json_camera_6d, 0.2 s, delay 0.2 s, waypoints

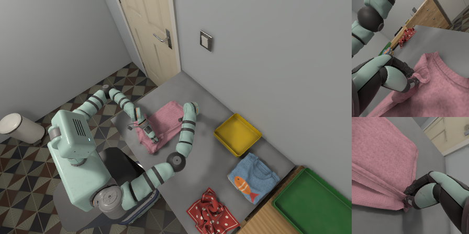R 85 -7 1089, 24 57 79, -28 -73 62, 0, tips 11 39 102, 19 44 104, 3 47 105. L -129 146 1027, 27 61 75, -63 -47 62, 0, tips 17 -36 103, 19 -49 105, 4 -46 104. Base. Camera 983, -11 -47 -88
{"right": {"position": [0.085, -0.007, 1.089], "rotation": [-0.929, 0.370, 0.013, -0.284, -0.734, 0.618], "gripper": 0.000, "thumb": [0.011, 0.039, 0.102], "index": [0.019, 0.044, 0.104], "middle": [0.003, 0.047, 0.105]}, "left": {"position": [-0.129, 0.146, 1.027], "rotation": [-0.727, 0.639, -0.252, -0.630, -0.474, 0.615], "gripper": 0.000, "thumb": [0.017, -0.036, 0.103], "index": [0.019, -0.049, 0.105], "middle": [0.004, -0.046, 0.104]}, "base": [0.000, 0.000, 0.000]}

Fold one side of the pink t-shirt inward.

{"right": {"position": [0.085, -0.006, 1.090], "rotation": [-0.931, 0.365, 0.014, -0.280, -0.737, 0.615], "gripper": 0.000, "thumb": [0.016, 0.058, 0.092], "index": [0.016, 0.031, 0.098], "middle": [0.004, 0.038, 0.100]}, "left": {"position": [-0.129, 0.148, 1.029], "rotation": [-0.729, 0.637, -0.250, -0.628, -0.477, 0.614], "gripper": 0.000, "thumb": [0.016, -0.058, 0.091], "index": [0.017, -0.030, 0.096], "middle": [0.004, -0.038, 0.101]}, "base": [0.000, 0.000, 0.000]}
